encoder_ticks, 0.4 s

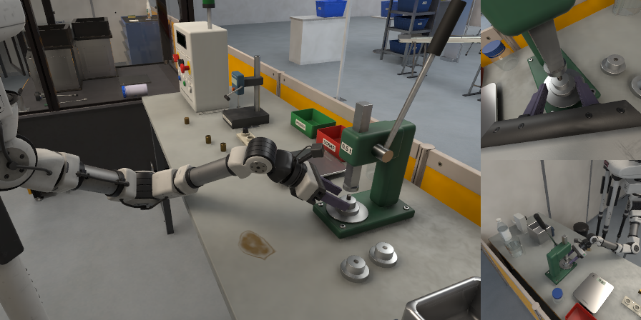R joints 9 50 62 102 153 66 -24, 627 -573 66, 37 -76 -53, -90 -43 -1, 53. Torso joints 630. Camera -83 -639 539, 80 36 -48, 41 -91 -2
2154,2613,2751,3205,3793,2796,1777,53,630

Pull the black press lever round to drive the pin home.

2100,2638,2716,3320,3707,2873,1795,74,630
